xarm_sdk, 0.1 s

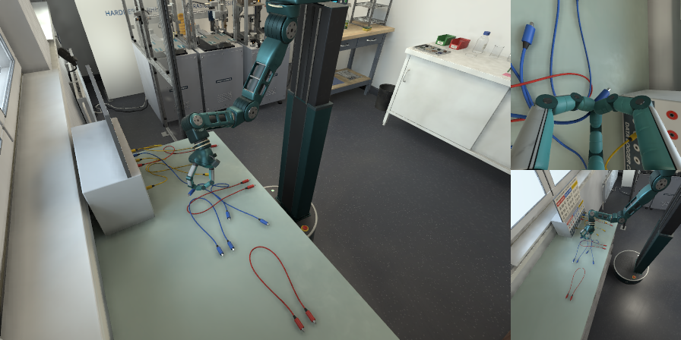R 581 248 78, 53 38 -76, 81 -48 33, 1, tips 0 -10 137, 5 3 134, -9 5 137. Base. Camera 748 990 792, -38 -66 -64, -88 48 2
arm.set_servo_cartesian([581.1, 247.9, 78.4, 156.6, -34.4, 73.3])
arm.set_gripper_position(6)
arm.move_thumb(0.0, -10.3, 137.1)
arm.move_index(4.9, 2.8, 133.8)
arm.move_middle(-9.1, 5.2, 137.2)
base.move(0.0, 0.0, 0.0)

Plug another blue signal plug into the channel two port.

arm.set_servo_cartesian([628.2, 207.5, 74.8, 156.1, -34.6, 58.3])
arm.set_gripper_position(0)
arm.move_thumb(0.0, 2.2, 127.6)
arm.move_index(-6.1, -3.7, 124.3)
arm.move_middle(6.4, -4.3, 123.2)
